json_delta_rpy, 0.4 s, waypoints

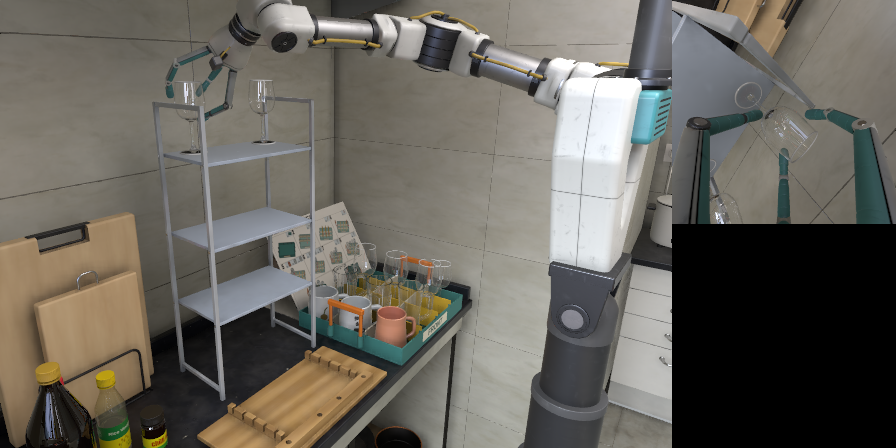R 791 175 670, 76 8 -64, 64 7 77, 74, tips 0 -44 199, 38 21 199, -38 21 200. Base. Camera -143 823 746, 60 -74 -31, -77 -63 1

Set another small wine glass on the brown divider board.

{"arm": {"position": {"x": 0.1, "y": 0.1, "z": 0.3}, "rotation": {"roll": 0.0, "pitch": -0.1, "yaw": 0.0}, "grip": 0.28, "thumb": {"thumb_x": 0.0, "thumb_y": 5.0, "thumb_z": 0.1}, "index": {"index_x": -7.8, "index_y": -4.0, "index_z": 0.1}, "middle": {"middle_x": 6.3, "middle_y": -2.8, "middle_z": 0.0}}, "base": {"forward": -0.1, "left": 0.0, "turn_left": 0.0}}
